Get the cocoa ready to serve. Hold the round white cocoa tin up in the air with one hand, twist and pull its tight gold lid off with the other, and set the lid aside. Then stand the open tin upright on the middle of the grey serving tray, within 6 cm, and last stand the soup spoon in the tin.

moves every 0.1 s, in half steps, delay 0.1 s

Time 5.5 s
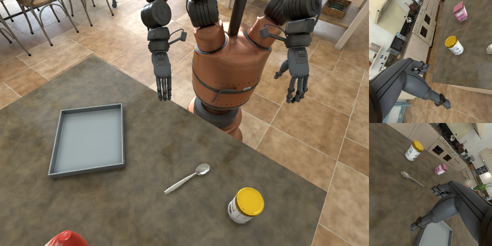C555 R489622375500600501516501401080t513490603i518589604m503590605r489590602e494528458 L578604360500600499485501599081t513510603i518411604m503411605r489410602e612529446

hold
Lt500501500i500498500
Lt500507497i500492496m500495498r500498499
Lt500514493i500486492m500490494r500492496
Lt499517489i500481487m500482488r500488493
Lt500515488i500485489m500486490r500482487
Lt499508492i500490491m500491493
Lt501504496i500495495m500494495
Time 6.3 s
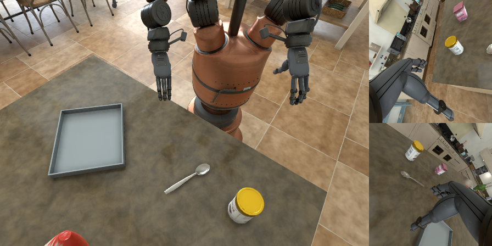C555 R489622375500600501516501401080t513490603i518589604m503590605r489590602e494528458 L578604360500600499485501599081t512529592i518393593m503394595r489395593e612529446

Lt500502498r500496497
hold
Rt500499500i500502500
Rt500493497i500508496m500505498r500502499
Rt498486492i500515491m500512493r500508496
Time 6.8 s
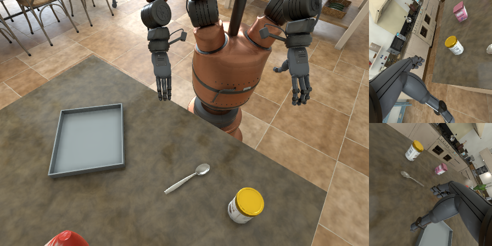C555 R489622375500600501516501401080t513488603i518590604m503590605r489590602e494528458 L578604360500600499485501599081t512531589i518390590m503389591r489389588e612529446

Rt499482489i500519487m500514491r500514492
Rt498485488i500516488m500514490r500515490
Rt501491492i500512490m500512491
Ri500504495r500508493
Rt502499498r500506495
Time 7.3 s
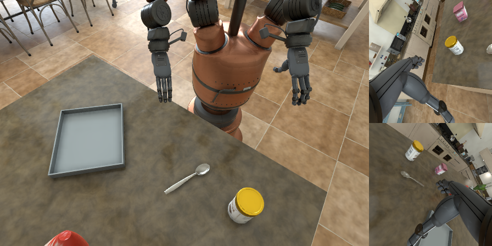C555 R489622375500600501516501401080t511470590i518610590m503609593r489606592e494528458 L578604360500600499485501599081t512531589i518390590m503389591r489389588e612529446

hold
R504504493499502496500
R511510480498506489500
R521516466496508483500
R530522454493512478500
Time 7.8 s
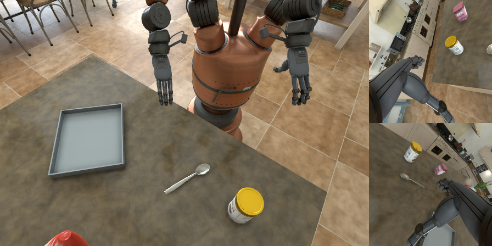C555 R491624372505600500513499401080t513469589i518610590m503611591r489611588e494528455 L578604360500600499485501599081t512531589i518390590m503389591r489389588e612529446

R534528445493514471500
R535532441491516469500
R536532437492516467500
R538532437492516467500
R538532437492518467500
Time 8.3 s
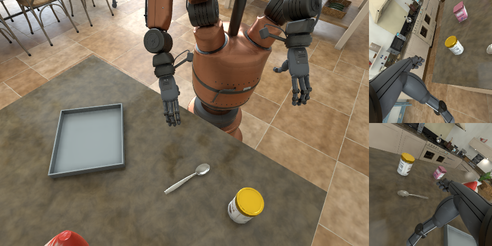C555 R503633355533594490497491400080t513469589i518610590m503611591r489611588e492536435 L578604359500600499485501599081t512531589i518390590m503389591r489389588e612529446

R538532437490518467500
R538532437490518467500
R538532439492518467500
R539532440492516467500e498552440
R539534440492516467500e498556440
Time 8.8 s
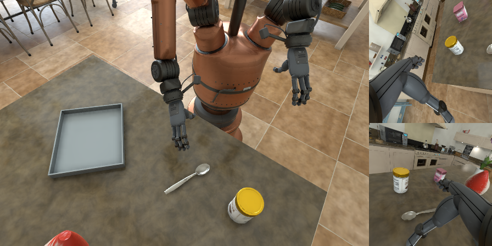C555 R514642338557578476477487403080t513469589i518610590m503611591r489611588e491548417 L578604359500600499485501599081t512531589i518390590m503389591r489389588e612529446

R538534439492518467500e504560441
R538534439491518469500e507562444
R539536440491516469500
R539534440492516467500
R539536440492516467500
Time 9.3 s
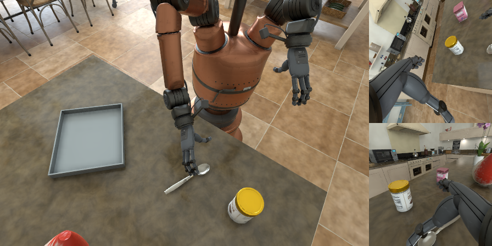C555 R524650322572559463461489409080t513469589i518610590m503611591r489611588e492562405 L578604359500600499485501599081t512531589i518390590m503389591r489389588e612529446

R541534440492518467500
R541534440492518467500e511582464
R539534442493516469500e512586468
R531530448494514474500e519574474
R526522461495510480500e521556480
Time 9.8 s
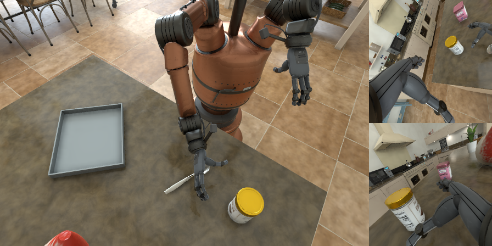C555 R535659305578534448445497416080t513469589i518610590m503611591r489611588e496583394 L578604359500600499485501599081t512531589i518390590m503389591r489389588e612529446

R518512478495508486500e511540488
R508504492e505518495
L500498502
hold
R500500502
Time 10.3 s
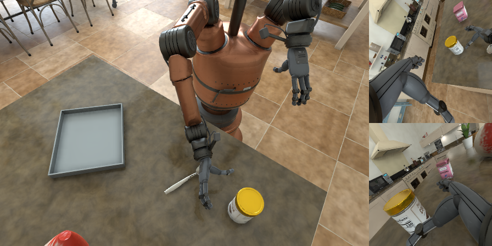C555 R538661301578526443441500419080t513469589i518610590m503611591r489611588e499592391 L578604360500600499485501599081t512531589i518390590m503389591r489389588e612529446

hold
R502502500t500502502i500496504m500494504r500495504
R515508491t500509509i500488510m500487510r500487509
R530518479t500512510i500489509r500487509
R552528463i500487508m500488508r500488508
R565536454i500486507m500487506r500489507
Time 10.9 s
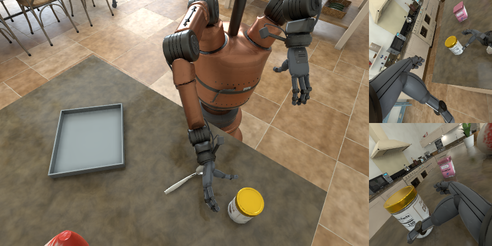C555 R542664298578526444442500419080t513478597i518600598m503600600r489600596e502595390 L578604360500600499485501599081t512531589i518390590m503389591r489389588e612529446

R559530459t500503501i500488506m500487504r500489505
R542518471t500504502i500490505m500488503r500488503
R522508485t500506503i500491502m500490501r500489501
Rt500508504i500491501m500488501r500487500
Rt500507503i500490500m500495500r500494500
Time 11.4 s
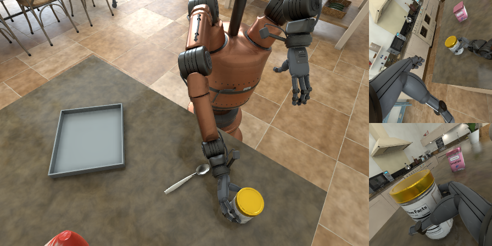C555 R554670290578526444442500419080t513486601i518583606m503582605r489583602e514607387 L578604360500600499485501599081t512531589i518390590m503389591r489389588e612529446

Rt500512503i500496500m500495500r500494500
Rt500501500i500501500m500500499r500499500
Rt500517504i500491501m500494500r500496500
Rt501537502i499478500m500487499r500493500
Rt502556495i499468497m500482498r500490500
R500496500i499469496 L498500500
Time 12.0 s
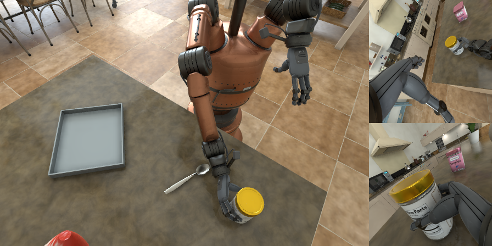C555 R554670290578526443442500419073t513492604i518578606m503578605r489578602e514607387 L578604360500600499485501599081t512531589i518390590m503389591r489389588e612529446

R500482500t502556493i500465494m501478496r501489500 L485506494500504500500
R500460502 L468512486500508500500
R489438518t501554493 L446520478500512500500
R476428539 L427526470500516500500
R460442562500498500500 L417530467500518500500
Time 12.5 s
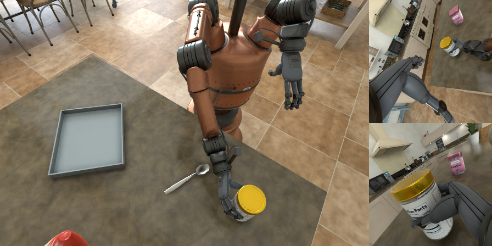C555 R553662291578526443441500419070t514495605i518578606m503578605r489578602e512599388 L571606356500600500490500600081t512531589i518390590m503389591r489389588e608531442

R451466581e440430526 L414532465500518500500
R448480588e437446530 L414532463500520500500
R447484590 L412534464500520500500
R445488591500498500500 L414534465500520502500
R445488591 L414532465498520501500
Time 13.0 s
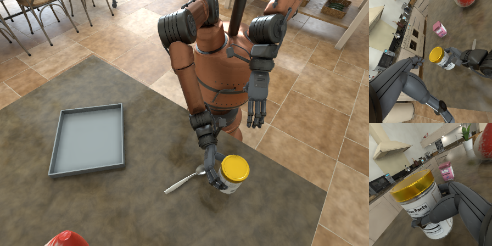C555 R540653311578526444442500419070t514495605i518578606m503578605r489578602e497580394 L548615347501600500508500600081t512531589i518390590m503389591r489389588e595542429

R448488588 L418530465498518501500
R450488585498496500500 L422528466500518500500
R459492568 L439522473500514500500
R472494547t500554494 L459516482500510502500
R488496526 L479506493
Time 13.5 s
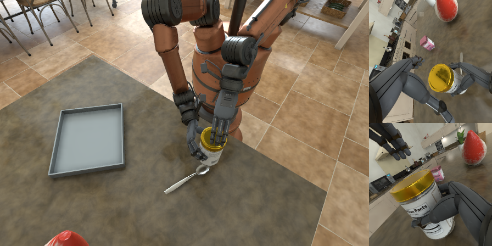C555 R526650335579526445443500418070t514495605i518578606m503578605r489578602e486570404 L526623337501600500525500597081t512531589i518390590m503389591r489389588e583560417

L494502499
hold
hold
L500518500t500498502i500506504m500505504r500506504
L498536501501500502500t500491508i500513509m500512509r500513509
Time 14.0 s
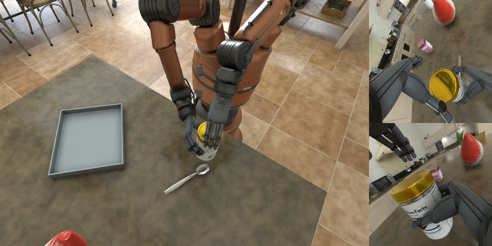C555 R525650337580526445443500418070t512494604i518577606m503577605r489578602e485570404 L524624336500600500526500596081t512531589i518390590m503389591r489389588e582562416

L498546501t500489509i500513509m500512509r500513509
L500540502502500500500t500490507i500511508m500512508r500512508
L500524502t500493504i500510507m500512507r500511507
Li500510506m500512505r500511505
Lt500495502i500513504m500512503r500511503
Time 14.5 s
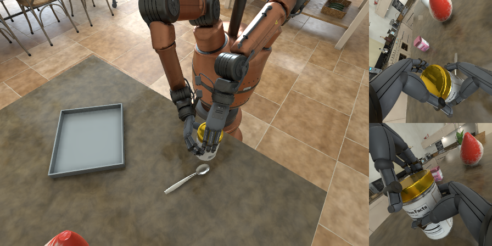C555 R525650337580526445443500418070t512494604i518577606m503577605r489578602e485570404 L524634337499600501526499596081t512520598i518405601m503405602r489405599e581565415

L502498500t500494503i500514502m500511501r500511501
Lt500492504i500499500m500513501r500513500
Lt500492504i500494499m500506500r500505500
Rt504554495m500479497 Lt500496501i500498500m500501500r500505500
Lt501481503i500519502m500506500
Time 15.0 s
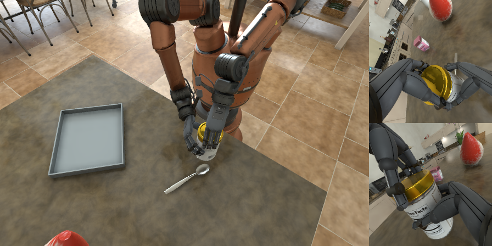C555 R525650337580526445443499418070t511494604i518577606m504577605r490578602e485570404 L524634336499600501526499596081t512514602i518412604m503418605r489422602e581565415

Lt501460502i499531501m500513500r500505500
Lt502444497i499535498m500520499r501508500
Lt502446495r501509500
L500500500500490500500t503441495i499536496m501525497r501510500
Rt505554495 L500500500500480500500i499537495
